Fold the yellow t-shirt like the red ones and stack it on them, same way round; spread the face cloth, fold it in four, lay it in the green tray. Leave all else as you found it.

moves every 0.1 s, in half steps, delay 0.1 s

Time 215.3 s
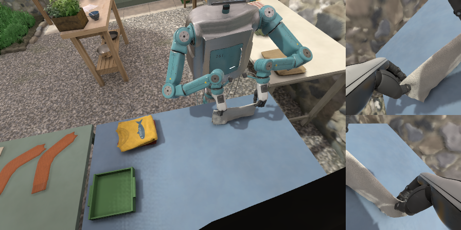C553 R546703399497598518515518403001t515532625i521548625m507549626e479682431 L600703410497598517485483597001t517459623i521443625m504444625e663666458

R506524463512500501500 L506524463513500503500
R504528464512500501500 L507528465513500503500
R505532466512500501500 L507532465512500501500
R507534465510500502500 L504534464510500502500
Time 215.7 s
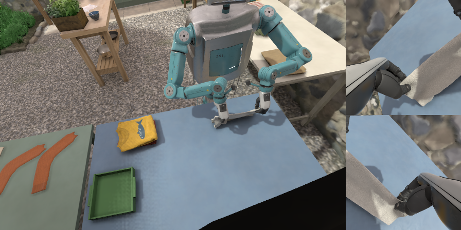C553 R547708392496596528515528405001t515532625i521548625m507548626e482681428 L601708403495596527485472595001t517459623i521443625m504444625e660665455

R504536464510500502500 L505536466507500501500
R505538466507500501500 L505536466507500501500
R506538468507500501500 L506538468508500503500
R504536469507500501500 L504536469508500503500
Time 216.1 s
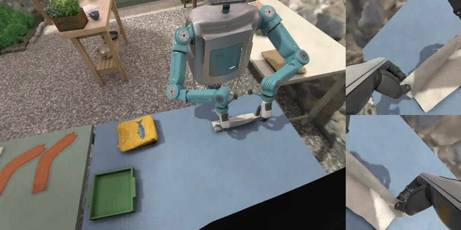C553 R548716385494594534515535407001t515532625i521548625m507548626e485681427 L602716396495594534486466593001t517460623i521443625m504444625e656666452

R504536471507500501500 L505536470507500501500
R504536476507500501500 L504534473507500501500
R504532478507500501500 L503530479507500501500
R504526480505500502500 L504526480504498500500
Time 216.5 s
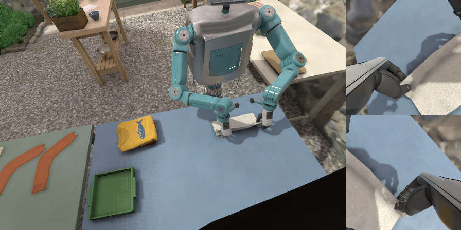C553 R549724379494591540514541410001t515532625i521548625m507548626e490680425 L603724390494591540486459590001t517460623i521443625m504444625e651667449

R503520483 L503520483
R503514487 L501516488500500500500
R501508493 L502508495t500481492
hold
